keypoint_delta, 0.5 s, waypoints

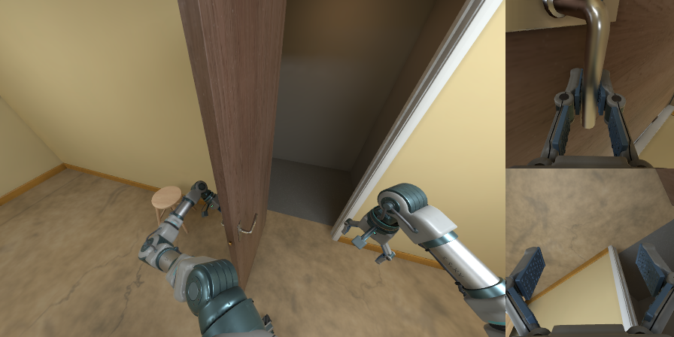R 335 521 240, 0 100 0, -57 0 82, 96. L -124 787 527, 69 68 -26, -66 73 18, 14. Base. Head 56 41. Camera 1797, 0 65 76, 100 0 0

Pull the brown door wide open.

R500500500500501500500501500 L500499501477526508524473495 B500500500
